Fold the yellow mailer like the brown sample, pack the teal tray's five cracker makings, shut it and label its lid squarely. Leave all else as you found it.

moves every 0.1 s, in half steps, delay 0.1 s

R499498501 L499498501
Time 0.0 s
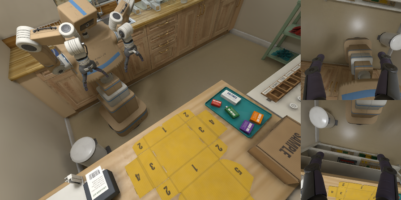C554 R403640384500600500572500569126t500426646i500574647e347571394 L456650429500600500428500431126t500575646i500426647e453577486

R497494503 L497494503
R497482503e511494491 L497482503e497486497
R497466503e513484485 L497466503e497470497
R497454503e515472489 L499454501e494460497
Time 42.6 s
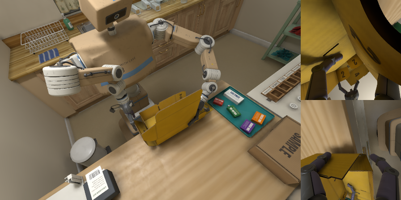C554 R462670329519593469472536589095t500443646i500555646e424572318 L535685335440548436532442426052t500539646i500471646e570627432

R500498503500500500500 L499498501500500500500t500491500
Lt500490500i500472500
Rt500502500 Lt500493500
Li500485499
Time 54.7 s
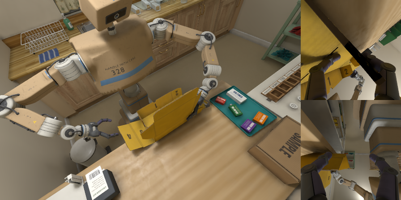C554 R425680326562568539446500584092t500445646i500554647e336605319 L534685343438552441524441423054t500537647i500467646e572624436

Li500460497
Lt500499499
R510502507499498501500
R526510518497498503500
R539492522493500510500
R544458520488500519500
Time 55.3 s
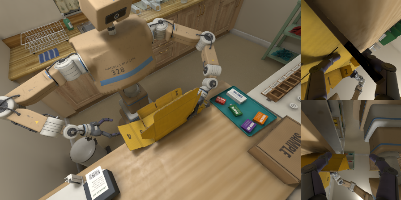C554 R427681328560569539445500584092t500445646i500554647e338605316 L534685343438552441524441423054t500537646i500467646e572624436

R551440521482502526500 Li500460496
R556440521478504531500 Li500459496
R562450521475506531500e633420445
R566458522473510533500e668404460
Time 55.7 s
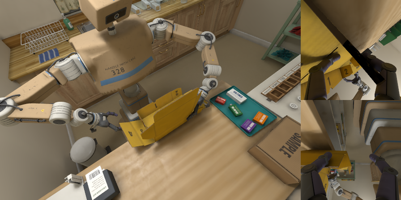C554 R438671332547583529446501584092t500445646i500554647e353597307 L534685343438552441524441423054t500537646i500466646e572624436

R562472524473514527500e673410486
R555488523471520520500
R546500520472524513500
R545502522472526507500
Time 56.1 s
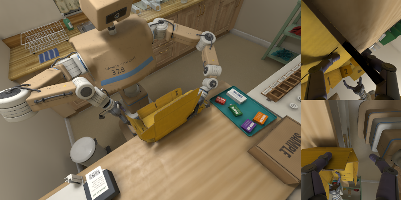C554 R452666336530595503457511590092t500446646i500554647e397575305 L534685342438552441524441423054t500536646i500466646e572624436

R545504519472524507500
R546506517474524509500 Li500460497
R547508513476514508500t500500499
R547510505479502508500
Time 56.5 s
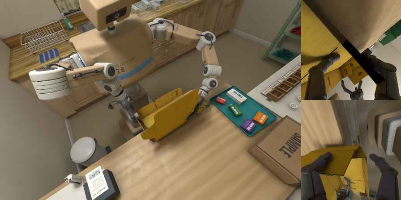C554 R462667339523595479472527592092t500446646i500554647e425570319 L534685342438552441524441423054t500537646i500466646e572624436

R548510497483492507500 L496532504
R548510495488486508500 L496536504
R545512498493480510500t500499500i500498500 L496538504t500499500
R540512506503478511500 L496540504i500460497
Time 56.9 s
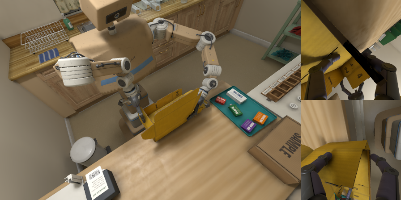C554 R472669338518594470464535586094t500446645i500556646e435572327 L534685343438551441524441423054t500537646i500466645e571624436

R536514508511480512500t500499501i500496501 L496542504
R530518505518482513500t500501501i500495501e501516493
R524520503522486514500
R518520500524490516500i500494501
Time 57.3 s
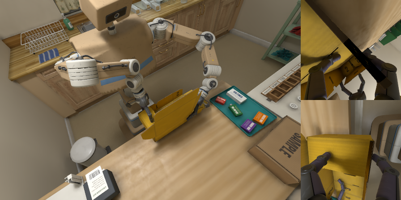C554 R478672340513597478451526583097t500443646i500557646e436575327 L534685343438551441524441423054t500538646i500468645e571624436

R513522498524494516500t500502501i500493501
R505524497524498516500t500503500 Lt500497500
R500528494525500517500i500494500
R493532493522500517500t500503500i500494500
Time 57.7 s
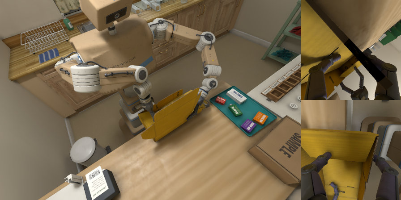C554 R481677341502600494445506583094t500444646i500555647e437580325 L534685343438551441524441423053t500538646i500468645e571625436

R484534494515500516500
R476534497508500512500 Lt500497500
R470528497499500510500
R471518493496500510500i500501500 Lt500496500
